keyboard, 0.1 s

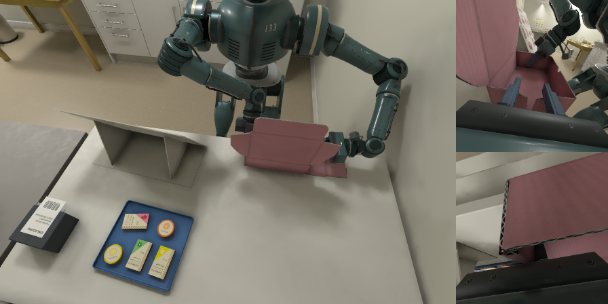R 67 708 480, -10 81 -57, 99 0 -17, 9. L 289 661 457, -97 18 16, 17 7 98, 44. Base. Camera 738, -1 83 55, 100 1 0

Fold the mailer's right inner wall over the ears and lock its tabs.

R> f2 x9 L> z3
